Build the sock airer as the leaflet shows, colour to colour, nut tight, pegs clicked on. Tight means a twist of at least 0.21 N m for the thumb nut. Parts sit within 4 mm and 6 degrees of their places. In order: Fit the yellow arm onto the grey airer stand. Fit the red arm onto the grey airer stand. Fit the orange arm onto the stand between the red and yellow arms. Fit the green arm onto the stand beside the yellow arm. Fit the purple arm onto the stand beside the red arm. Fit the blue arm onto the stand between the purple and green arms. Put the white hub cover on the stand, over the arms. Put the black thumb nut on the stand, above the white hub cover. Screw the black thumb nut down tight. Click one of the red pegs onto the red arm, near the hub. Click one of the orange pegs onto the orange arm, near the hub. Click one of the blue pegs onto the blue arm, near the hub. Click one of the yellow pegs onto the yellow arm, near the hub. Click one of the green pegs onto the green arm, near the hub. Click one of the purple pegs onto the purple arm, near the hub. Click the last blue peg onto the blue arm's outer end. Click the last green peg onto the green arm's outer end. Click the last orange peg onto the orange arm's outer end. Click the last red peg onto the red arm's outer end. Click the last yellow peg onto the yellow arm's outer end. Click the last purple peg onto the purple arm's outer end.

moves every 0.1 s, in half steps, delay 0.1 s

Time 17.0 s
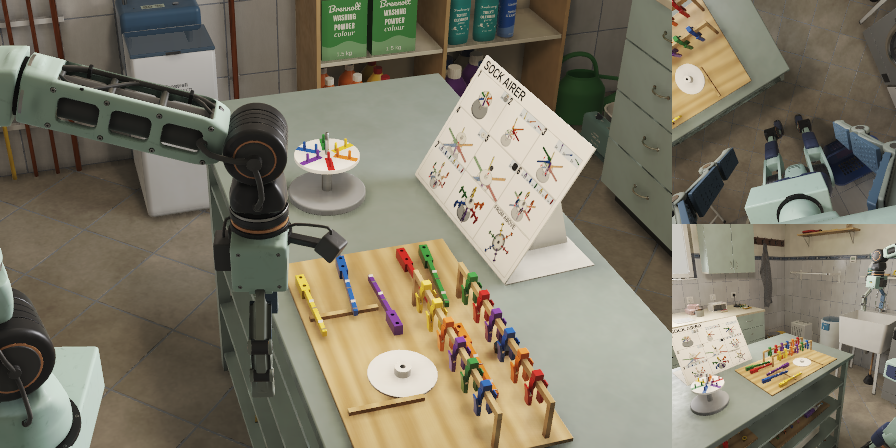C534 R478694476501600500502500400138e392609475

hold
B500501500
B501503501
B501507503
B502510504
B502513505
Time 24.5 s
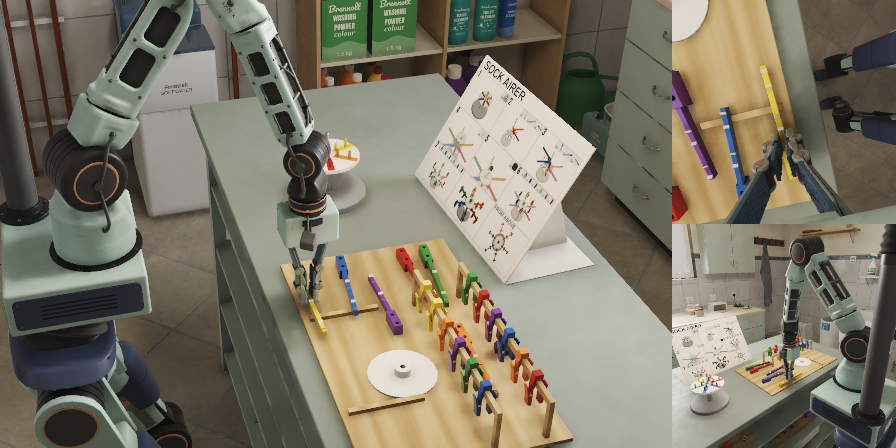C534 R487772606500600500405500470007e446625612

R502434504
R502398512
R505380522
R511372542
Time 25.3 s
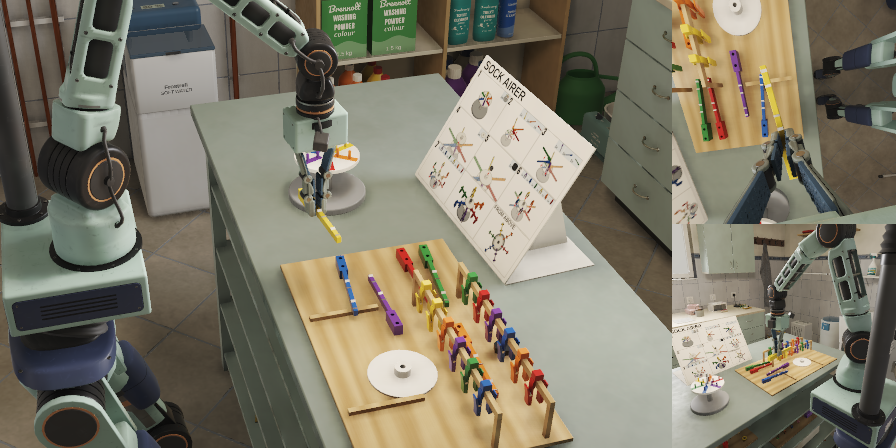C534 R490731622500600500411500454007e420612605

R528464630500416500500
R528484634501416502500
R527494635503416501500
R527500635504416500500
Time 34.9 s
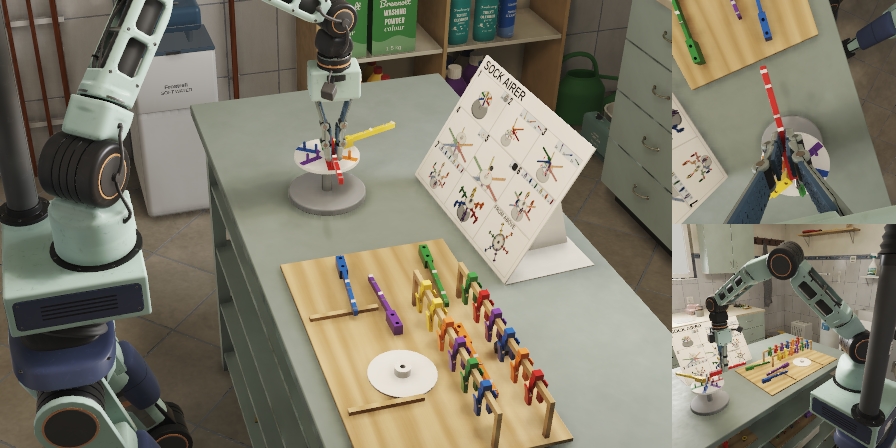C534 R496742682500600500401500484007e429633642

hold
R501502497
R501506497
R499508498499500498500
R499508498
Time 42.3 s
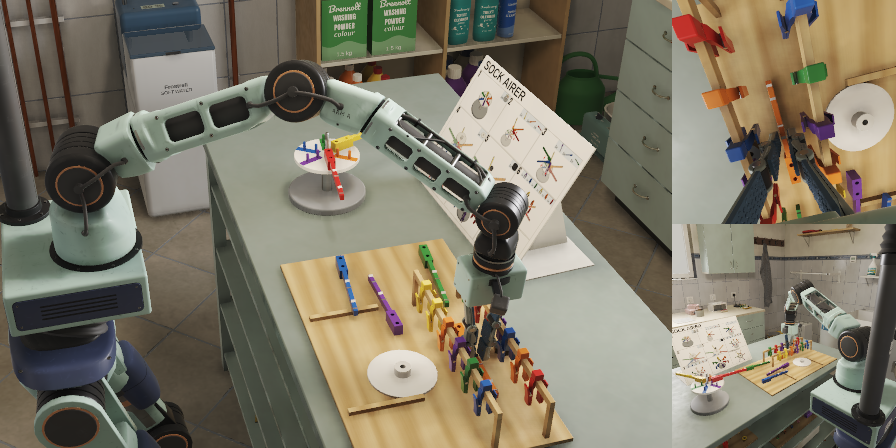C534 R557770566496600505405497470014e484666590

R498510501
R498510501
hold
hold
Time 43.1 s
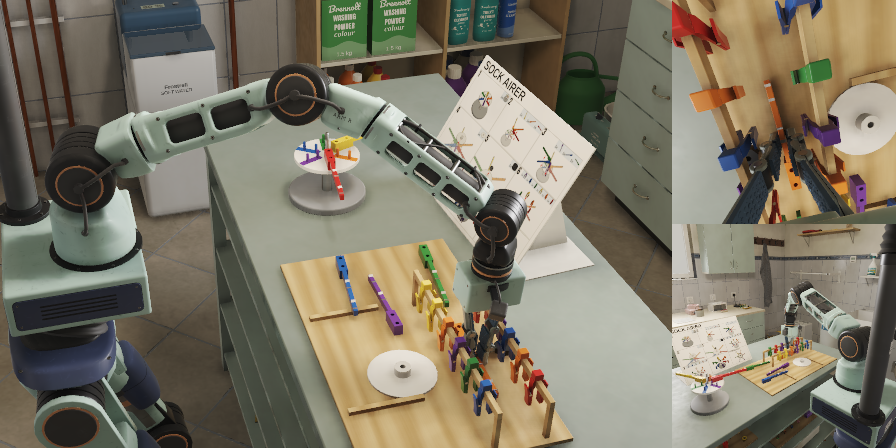C534 R557773566496600505405497470008e484667590

hold
hold
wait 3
R502470499
R501436502
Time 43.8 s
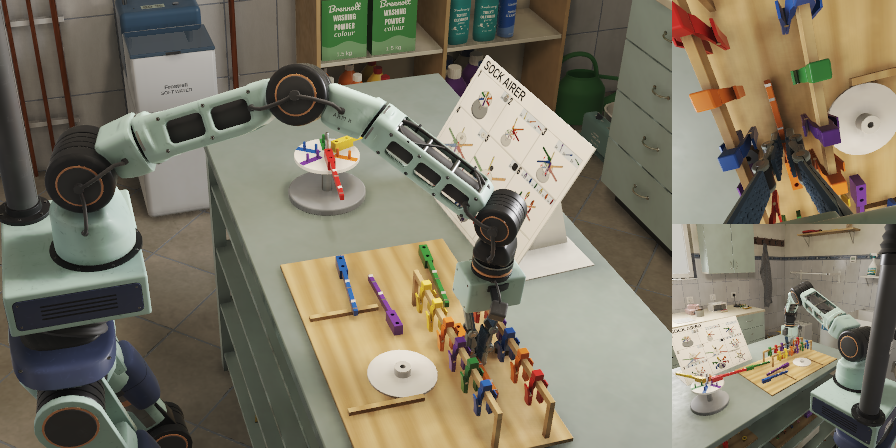C534 R557773566496600505405497470007e484667589

R497402511
R493386524
R484390551
R475408581499494503500
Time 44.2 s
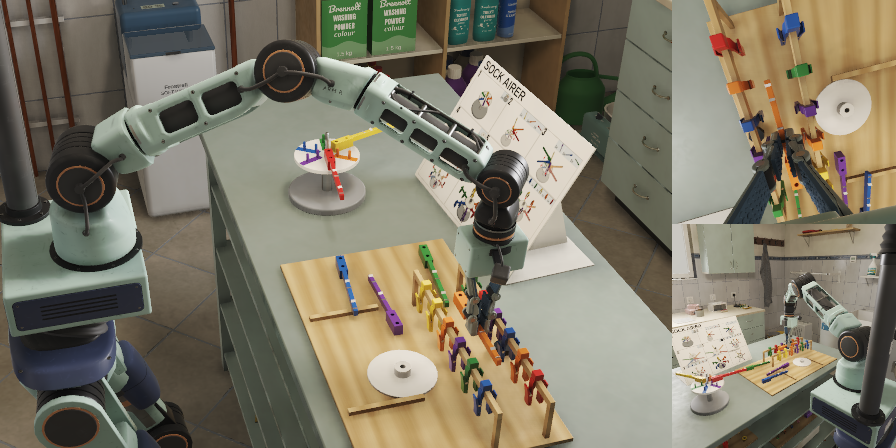C534 R556753569496600505405498470007e479656591

R466432606498482501500
R461456618498474501500
R460472625500470500500
R459486624500470500500e457472559
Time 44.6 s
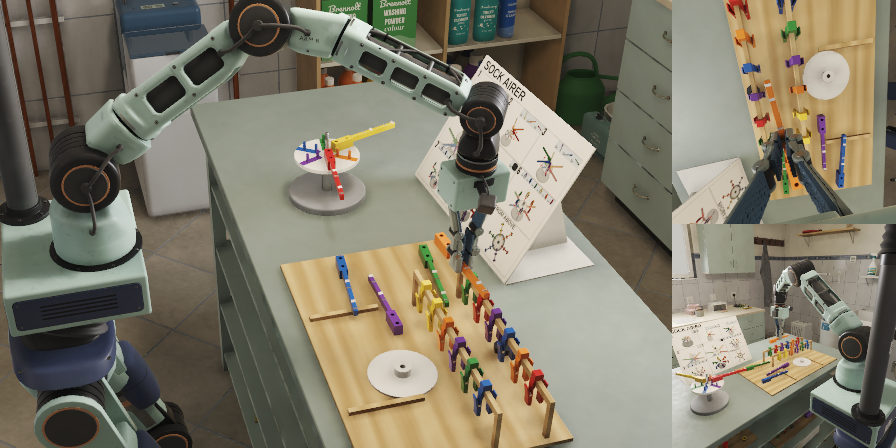C534 R549738590496600503409498459007e469643603

R458494626500468500500
R458498629499468498500
R459500628499470498500
R461500627499470498500
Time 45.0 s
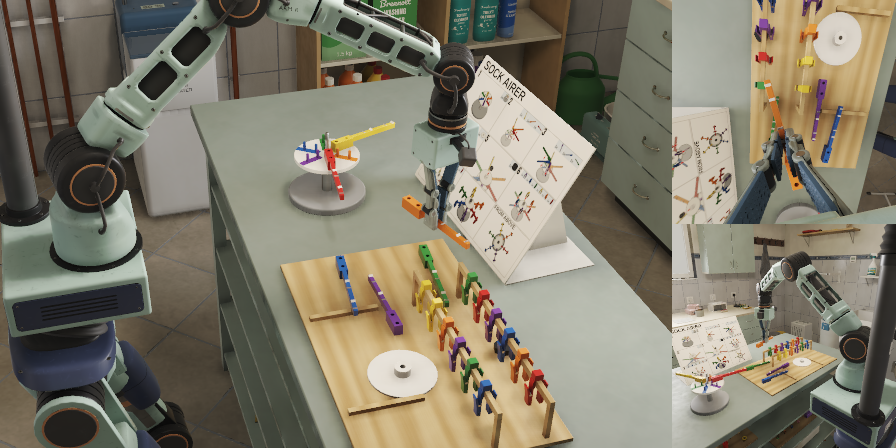C534 R541736614497600502419498441007e460637615

R460500625500470500500
R460500625502470499500
R459500628502470499500
R460500625501470497500
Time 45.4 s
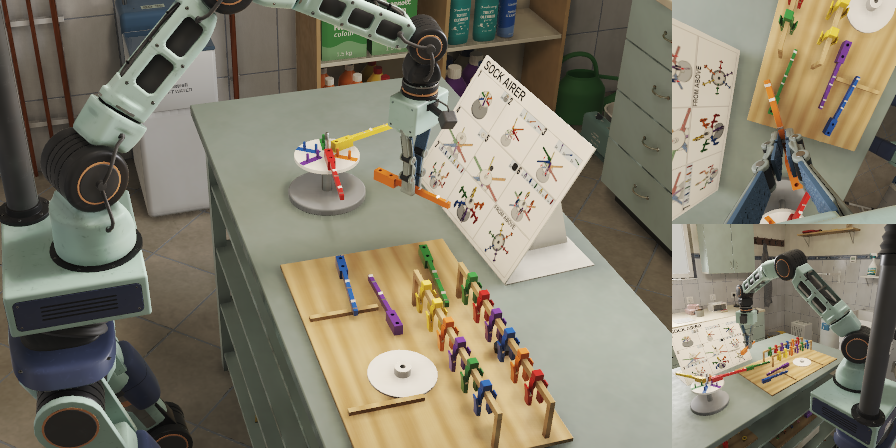C534 R531736645498600500437499422007e453636624

R458504629501468497500
R458506626501470497500
R461512623501476497500
R463518613502482499500
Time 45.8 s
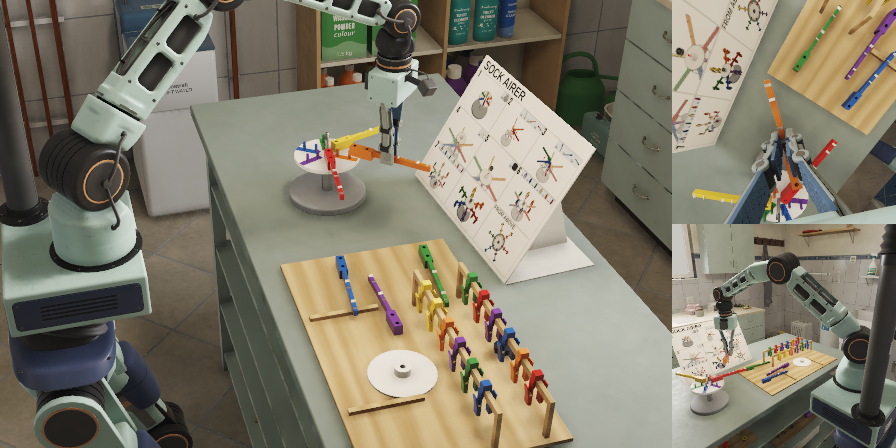C534 R522736673500600500457500410007e449640634

R472526587
R483528554
R493516522
R498504505
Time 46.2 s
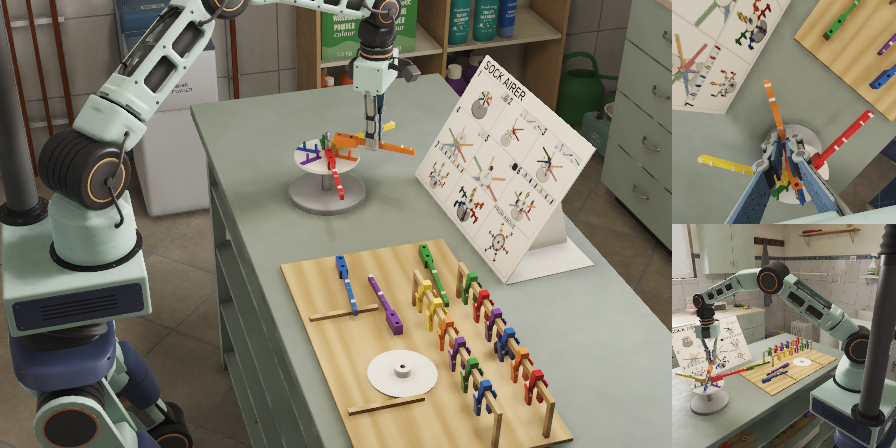C534 R516741692500600500464500407007e448647643

hold
hold
hold
R500502500
R500504500499498498500
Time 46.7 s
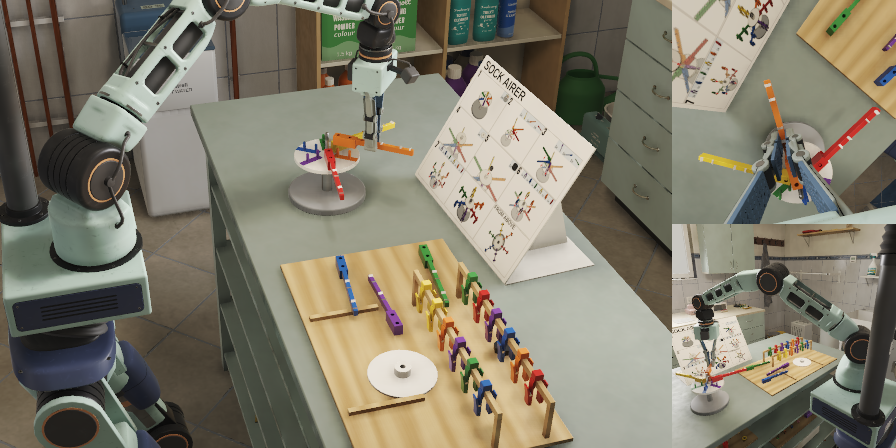C534 R516742693500600500464500407007e448647643

R499506498501498497500
R499506498
R499508498501500497500
R502510499
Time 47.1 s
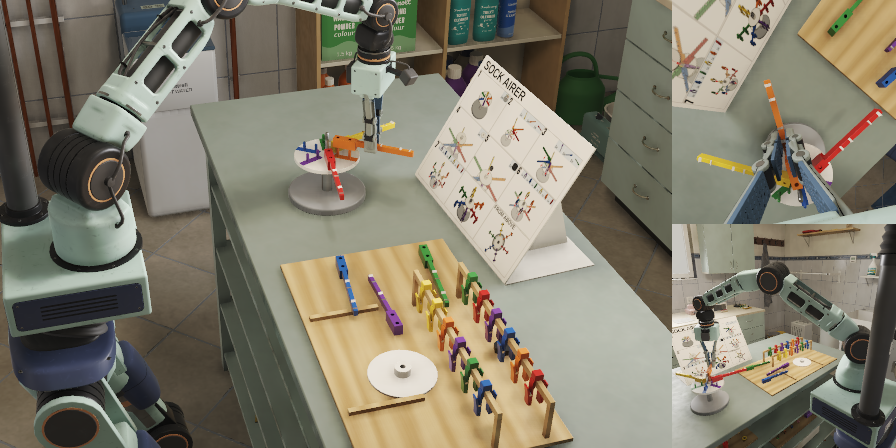C534 R516743693501600501465501406007e447647643

R500510500
R500512500
R502512499
R502512499
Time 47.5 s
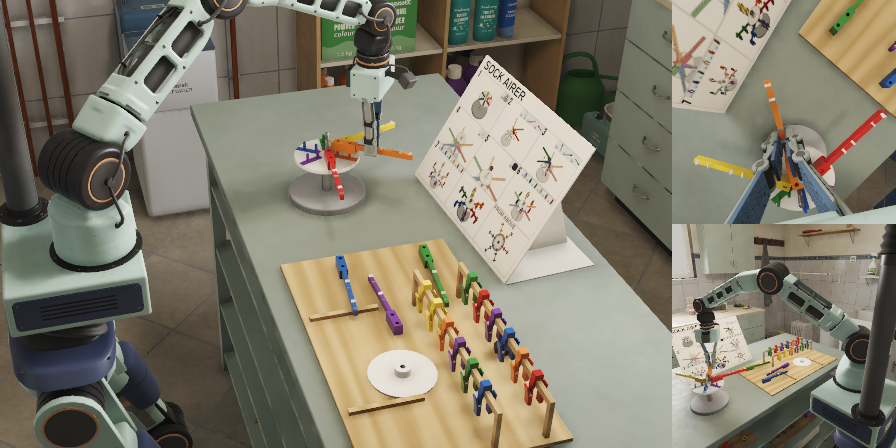C534 R516745693502600501465502406007e447647643

R502510499
R502510499
R500510500
R500510500
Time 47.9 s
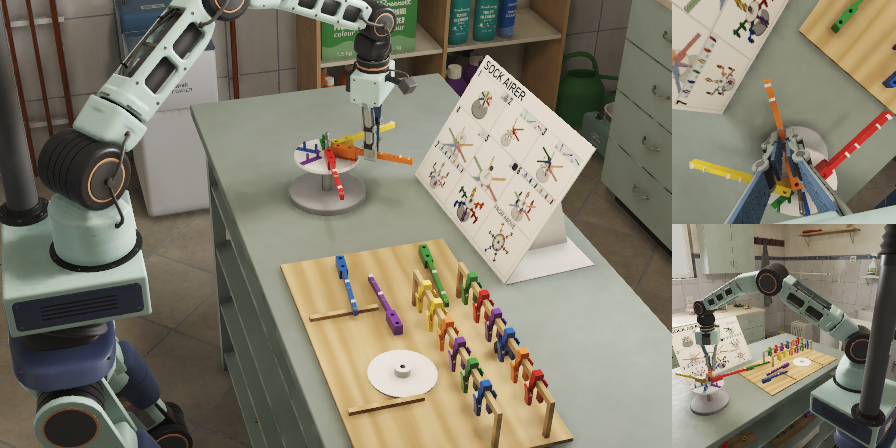C534 R516748693502600501465502406007e448648644

R500510500
R502506499
hold
R500500500
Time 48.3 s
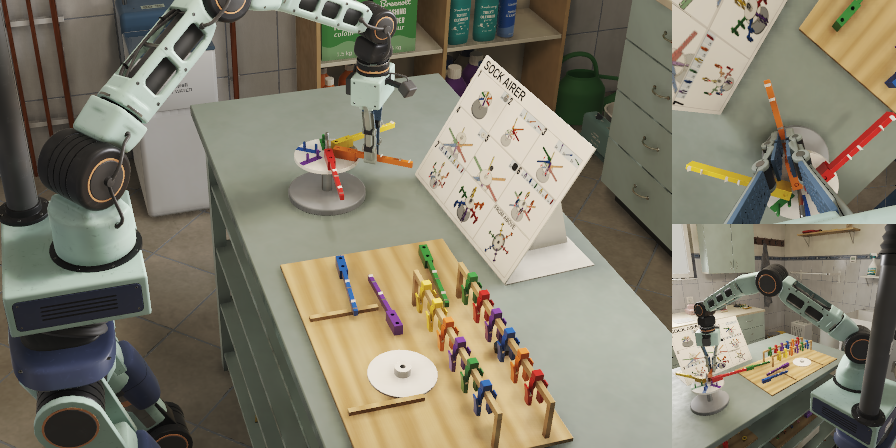C534 R516749693502600501465502406007e448648644

hold
hold
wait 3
R500500500500500500514
hold
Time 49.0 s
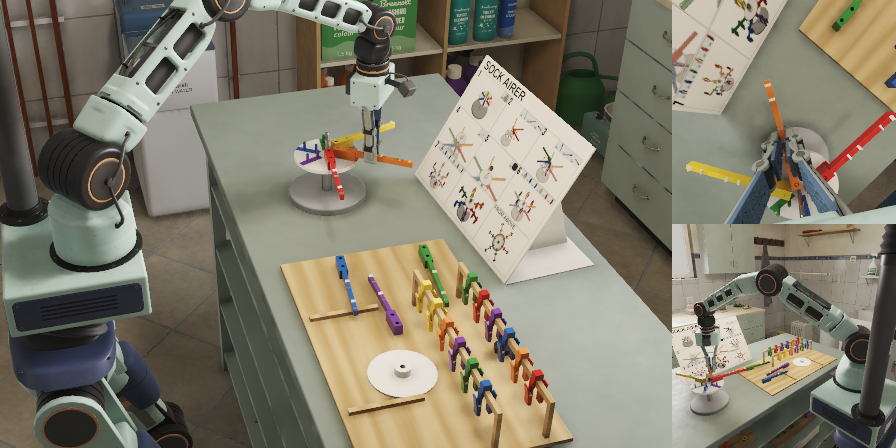C534 R516749693502600501465502406007e448648644

hold
R500500500
R501488497
R503464494
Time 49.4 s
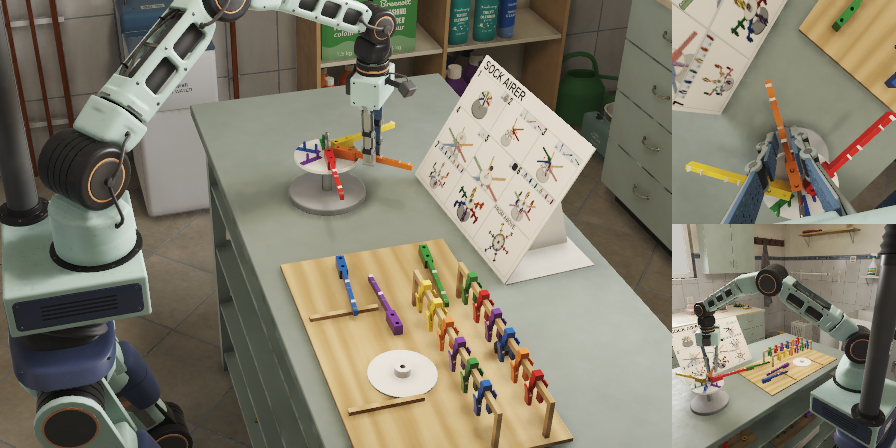C534 R516749693502600501465502406021e448648644

R511442474500502500500
R525432441500510500500
R538440410501526502500
R545458392500548504500
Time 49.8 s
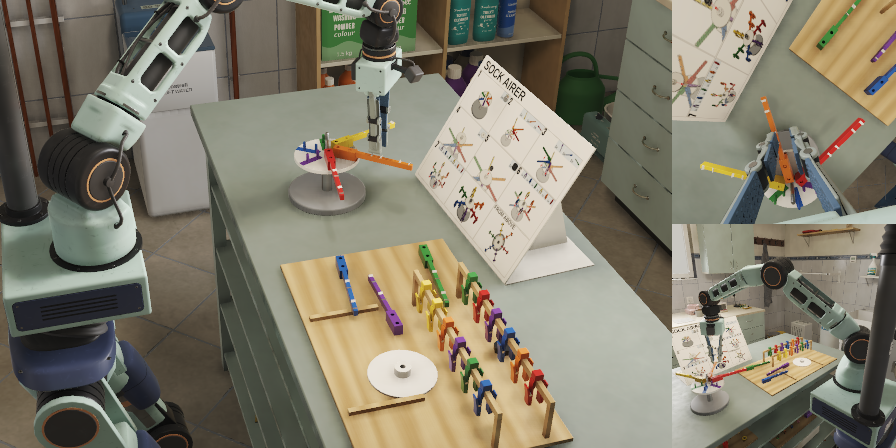C534 R520737684503600501460502409021e447643639

R550478385501562506505
R551492382501568506500
R548502386503566505500
R547516384502568504497
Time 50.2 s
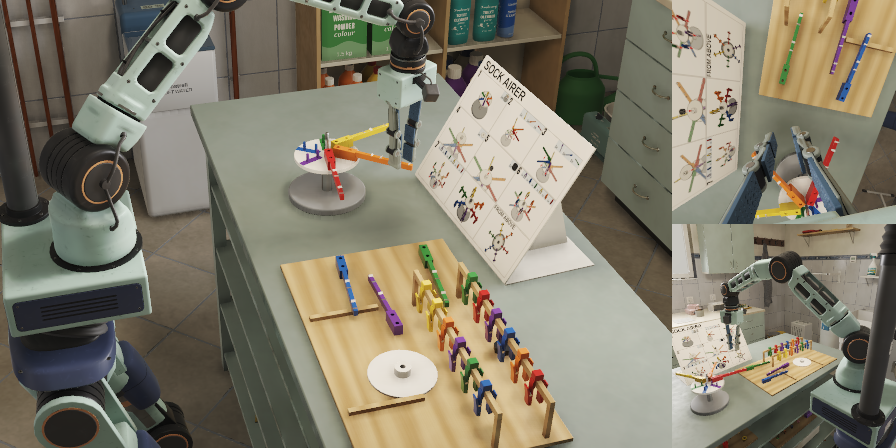C534 R530732659499600502423501437026e451638630

R547534391504562503500
R542556401504552503500
R535576416501536502500
R523598438500516500500
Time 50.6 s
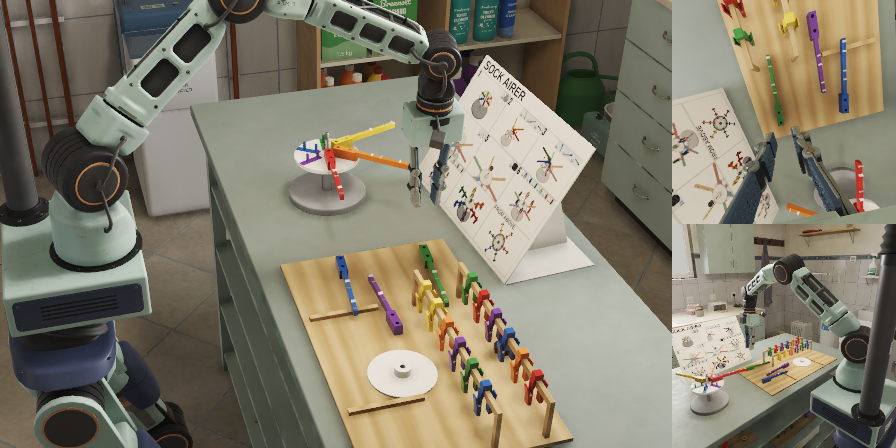C534 R540742636498600506403500475024e458640623

R514596463
R508574485
R502548495
R499522498499500498500
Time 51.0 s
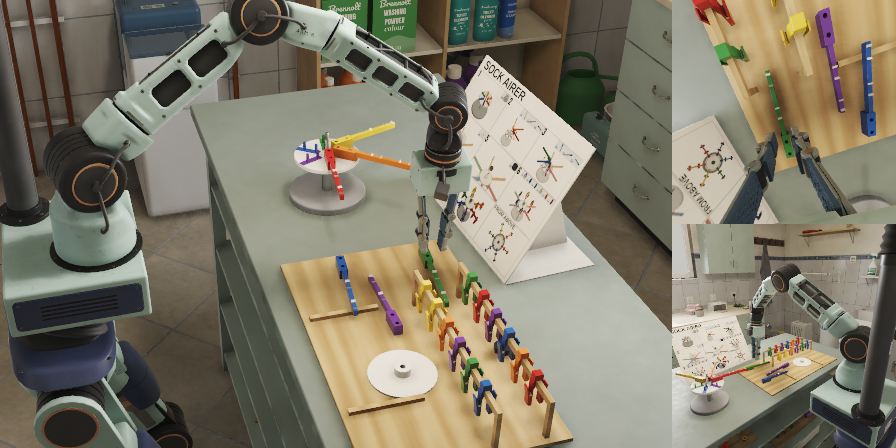C534 R543760629498600506402500478023e466648621

hold
hold
hold
R502522504
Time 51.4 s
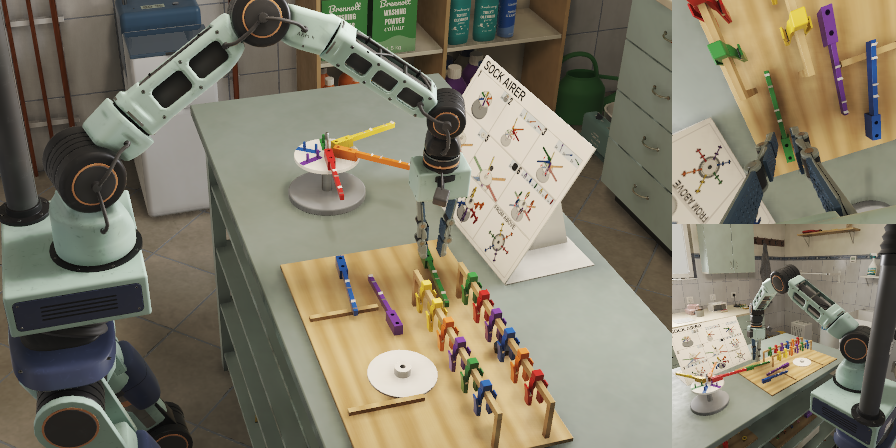C534 R543761629499600506402500479023e467649621

R503546505499502498500
R503552505
R500542504
R500522500
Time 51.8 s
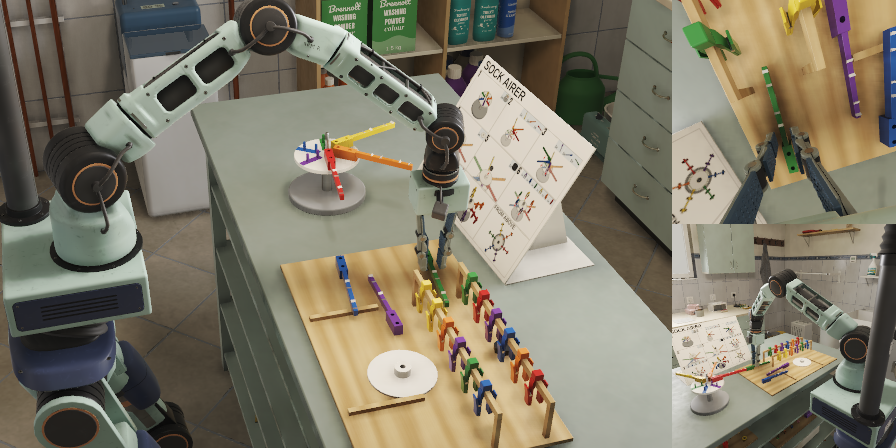C534 R543769630499600506402500479023e469653622

hold
hold
R500498500500500500477
hold
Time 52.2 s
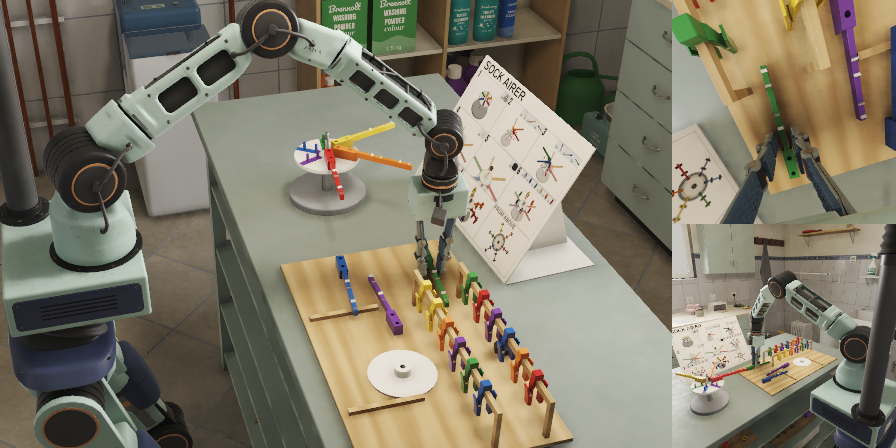C534 R543772630500600506402501479023e470655623

R500500500
hold
hold
hold
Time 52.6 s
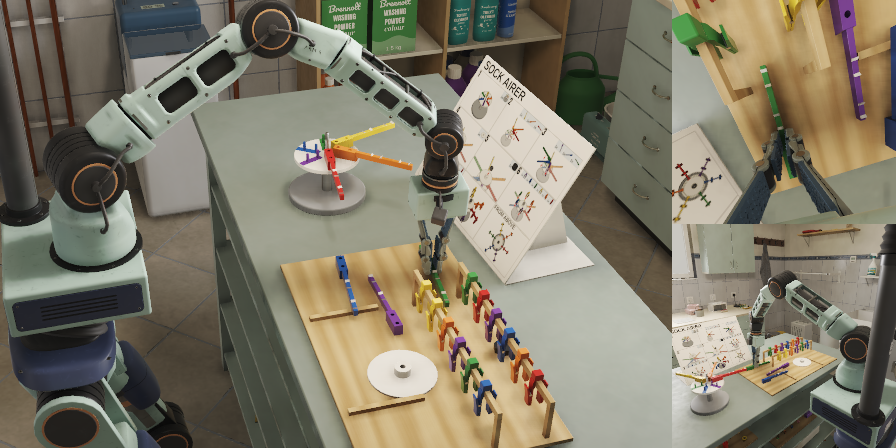C534 R543772630499600506402501479007e470655623

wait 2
R501470502
R499436503
R494400510
R488382520e457448505
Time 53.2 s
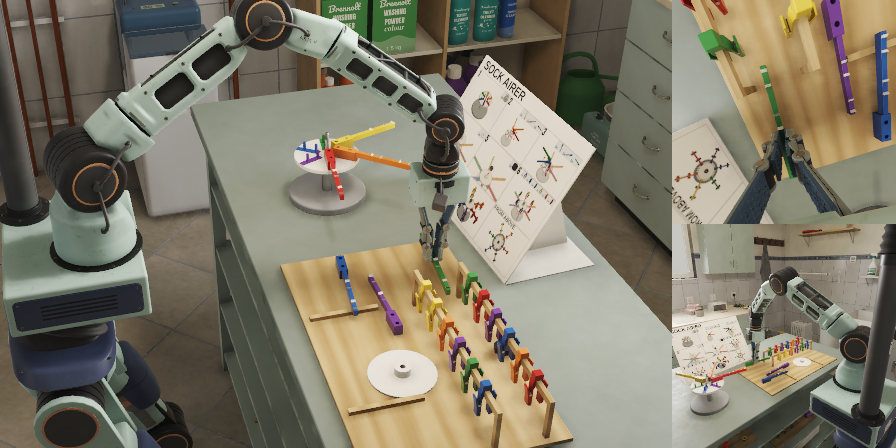C534 R543762630500600506402501480007e468651622

R480376535
R473380551499494503500
R467400561499462503500
R463426567498428501500
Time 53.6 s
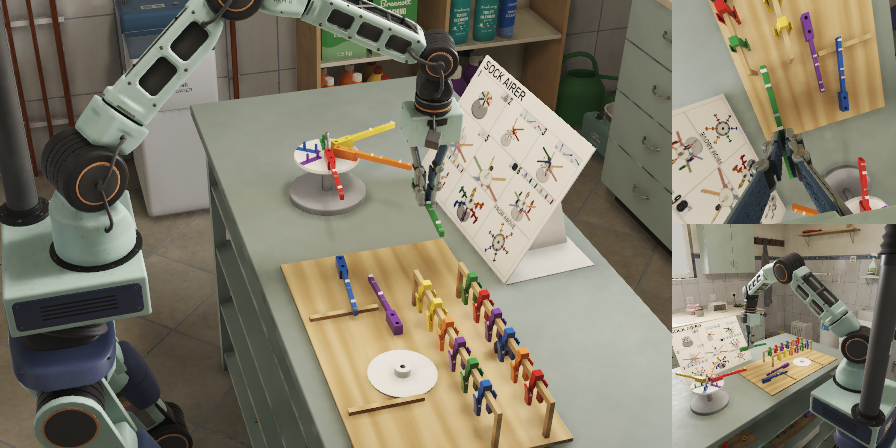C534 R538736638499600506403501474007e457639623

R458446574498408501500
R452458580498400501500
R451474583500400500500
R450484585500398500500
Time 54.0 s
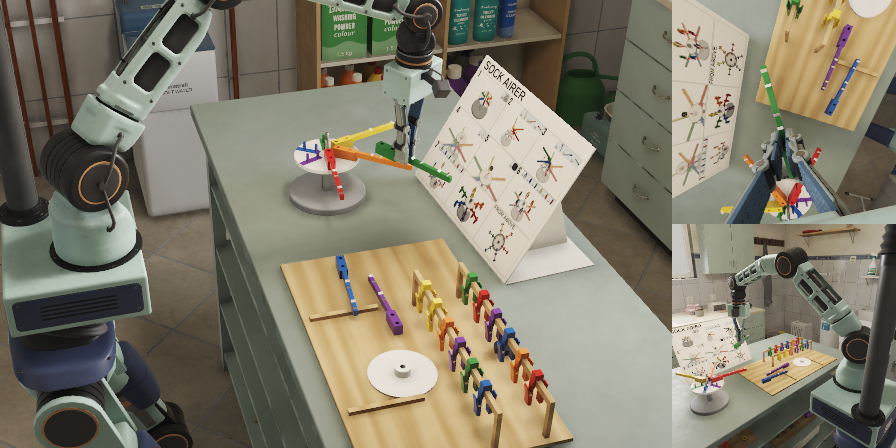C534 R528725655497600502443500418007e451635624

R450492585499400498500
R449498588501398497500
R449500588502398499500
R451500587502398499500
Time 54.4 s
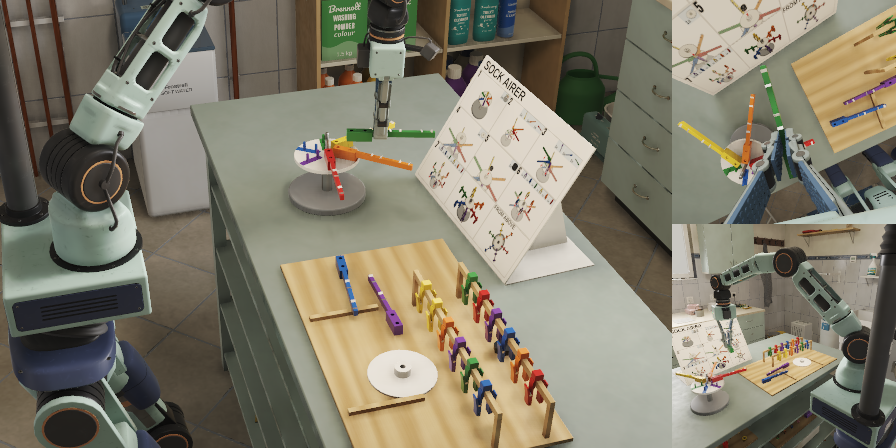C534 R517723674498600499516500401007e447634628

R450502585502400499500
R448502586504400498500
R448506586504398500500
R450510585504398500500e495520532
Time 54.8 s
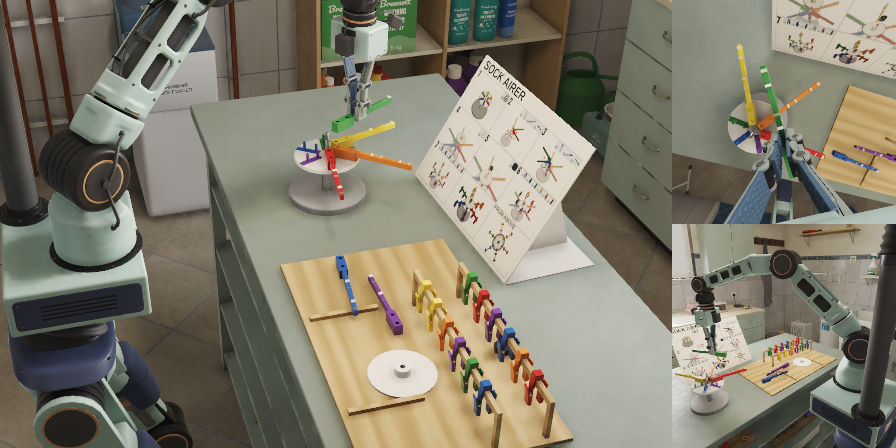C534 R506724693500600499580500440007e446636632

R450516585504398498500e496524539
R449524584504406498500
R450546585502434499500
R455564578502468499500
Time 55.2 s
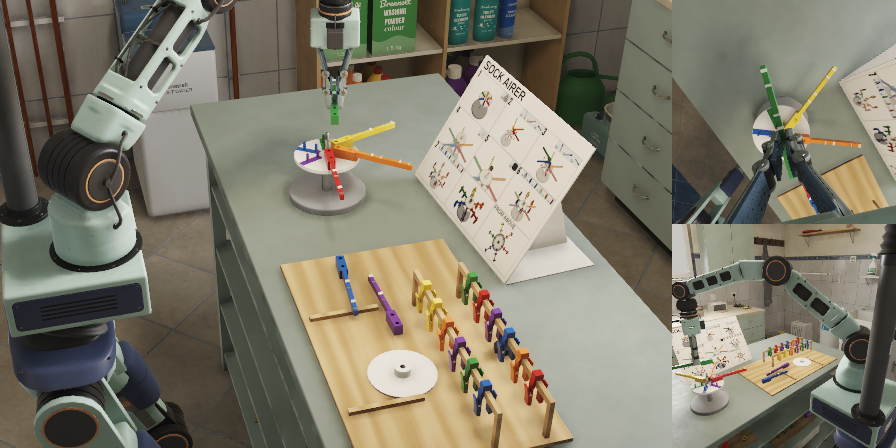C534 R496728711501600500600499508007e445641640

R469568553
R487554523503498501500
R496530505
R500510500
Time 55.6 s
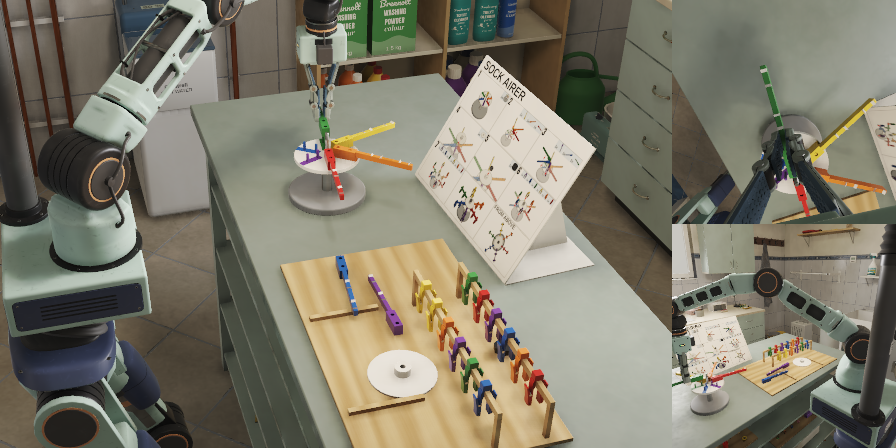C534 R490741721500600500599500517007e445650648

hold
R500498500
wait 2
R500502500
R501504502
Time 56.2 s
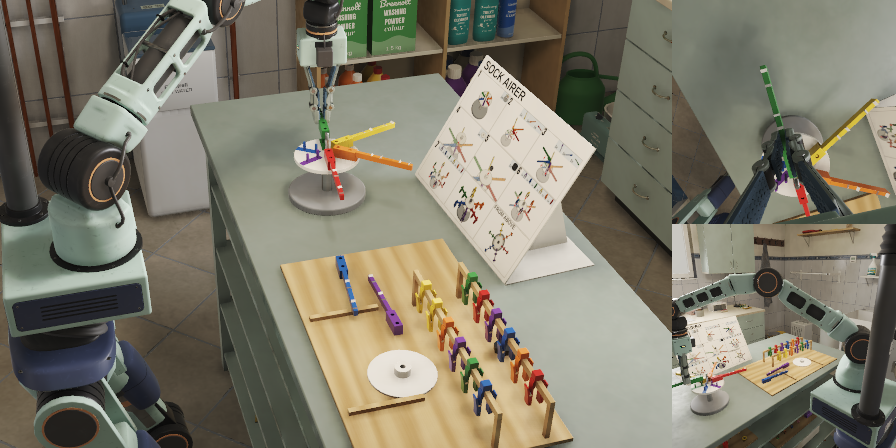C534 R490742721500600501599500516007e445650648

R501506502
R500506500499502498500
R500508500
R500510500
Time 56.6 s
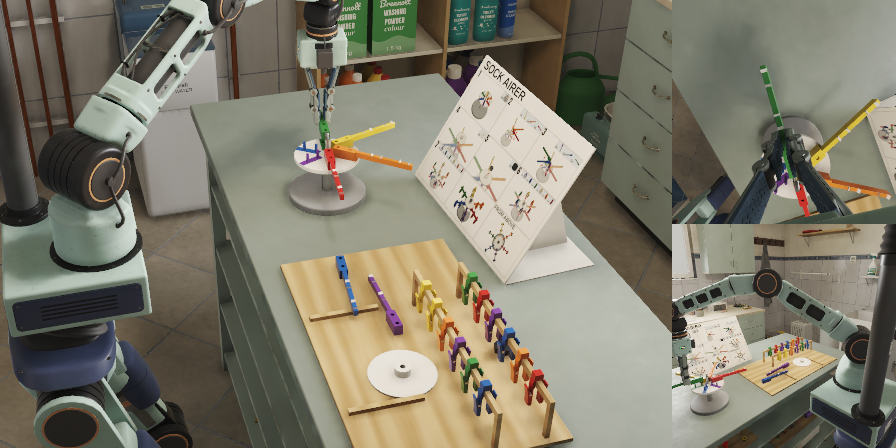C534 R490743721501600500599499516007e445651648

R502512499
R502512499
R500510500
R500510500
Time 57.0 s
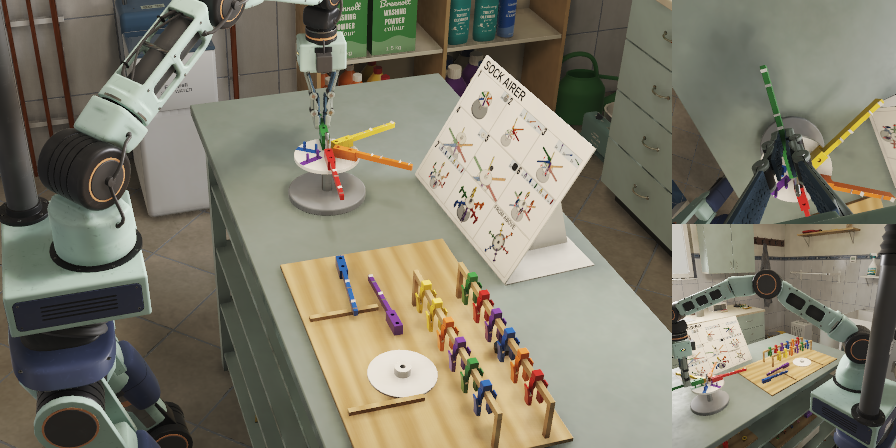C534 R490745721501600500599499515007e445652649

R500510500
R500512500
R500512500
R500510500
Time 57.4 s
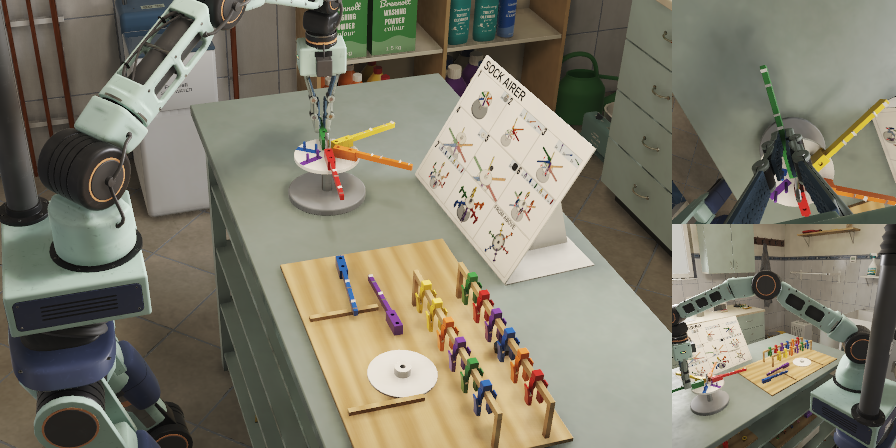C534 R490747721501600500599499515007e446652649

R500506500
R500504500
hold
hold
R500500500
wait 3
R500500500500500500514
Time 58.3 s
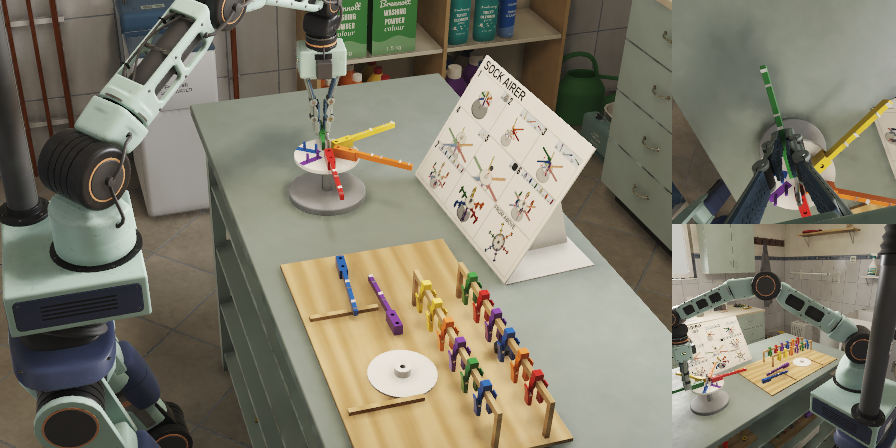C534 R490748721501600500599499515007e446653649

hold
hold
hold
R500488500
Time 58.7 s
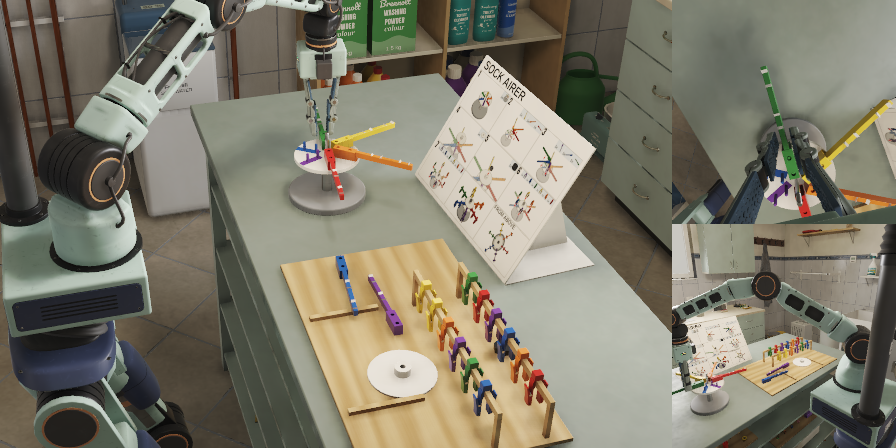C534 R490748721501600500599499515021e446653649

R500456500
R501428502
R500422500
R500438500
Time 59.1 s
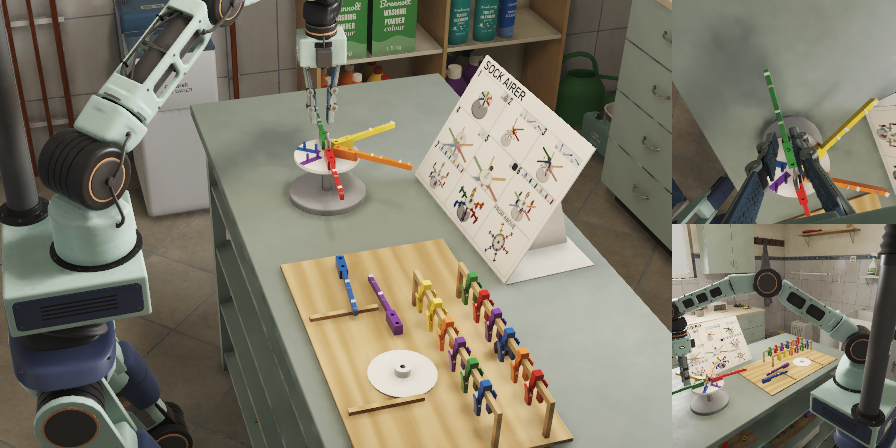C534 R490740721501600501599499515021e445650648

R500470500
hold
R501500502
hold
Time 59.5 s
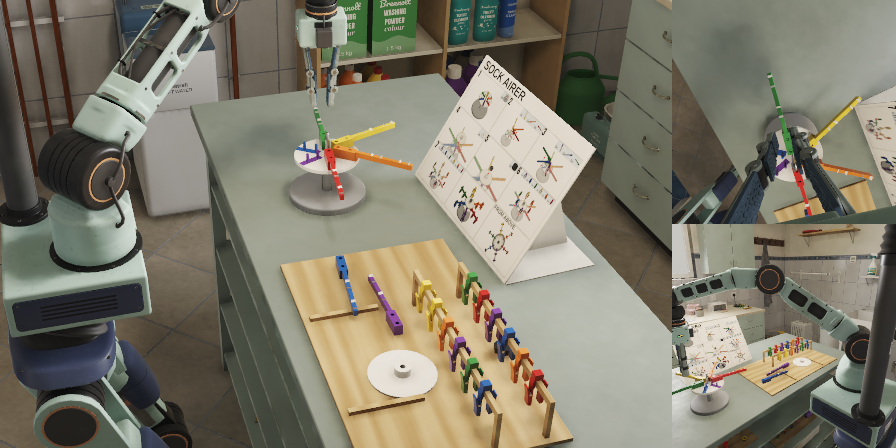C534 R490731721501600500599499515021e444648647

R500500500 B500499500
B501494500
B502487500
B504479501
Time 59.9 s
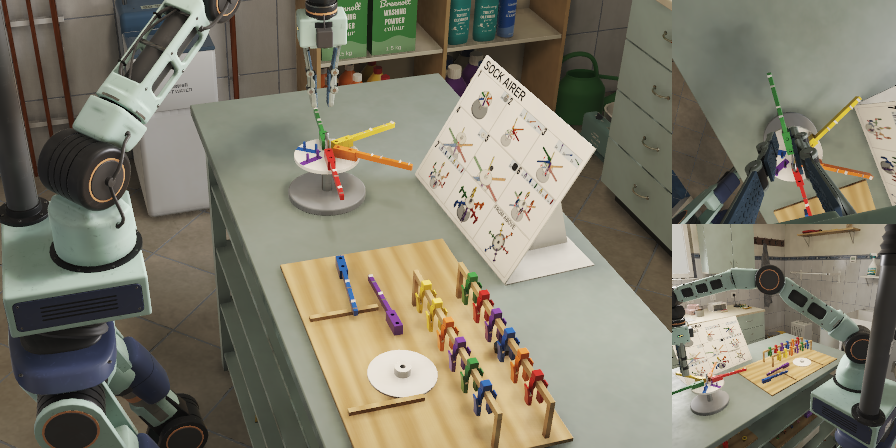C534 R490732721501600500599499515021e444648646

B505474501
B505470501
B505468501
B506468501
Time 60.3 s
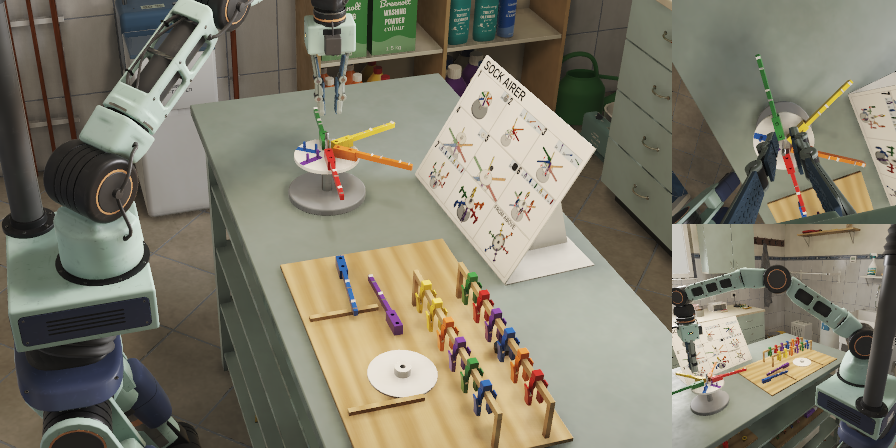C534 R494732712501600500599499516021e449648637

B505471501
B504475501
B503481501
B502488500
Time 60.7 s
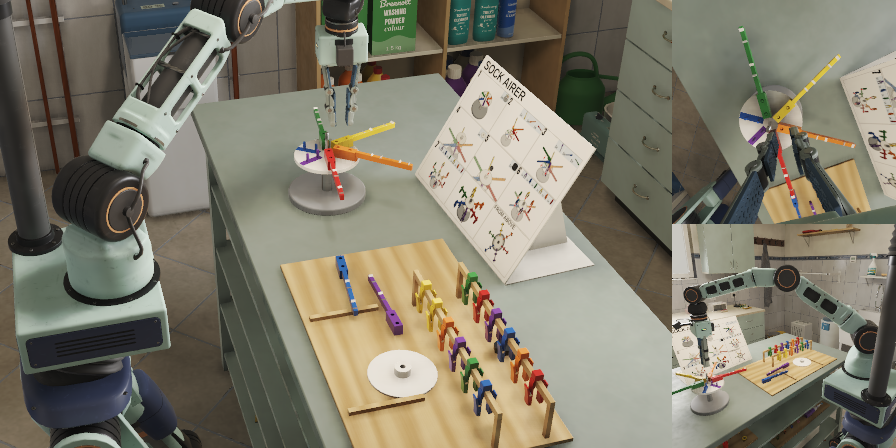C534 R501732699501600500599499516021e455648625

hold
hold
R501502497 B500500500
R506504472
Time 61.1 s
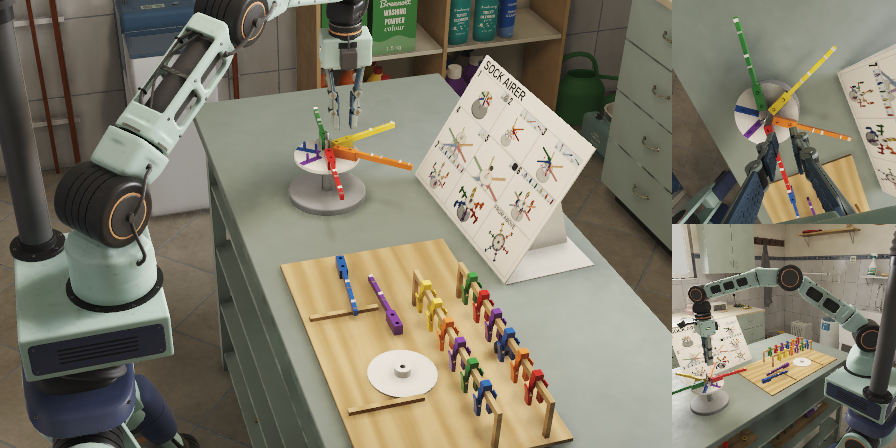C534 R502732696501600501599499516021e456648622

R513506443500498500500
R517508412498496501500
R521512389496496500500
R524514379497496499500
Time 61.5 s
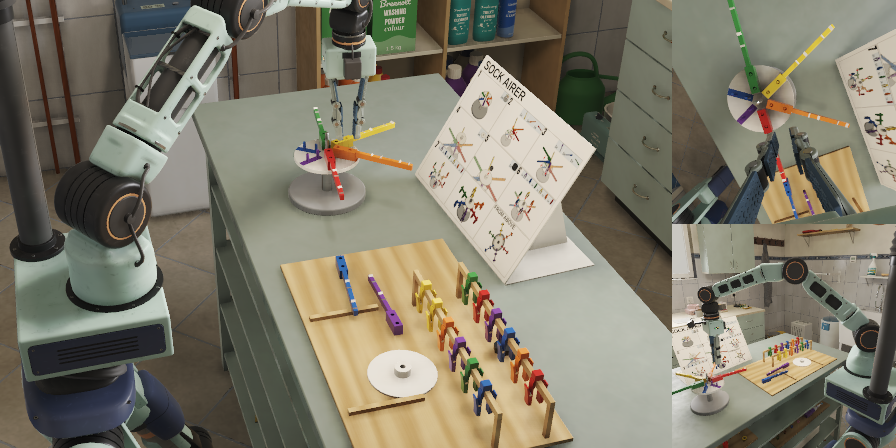C534 R504733685501600500598499517021e457641615

R524514374497496499504
R523514377496496500500
R525514376496494500500
R525514376496494502497
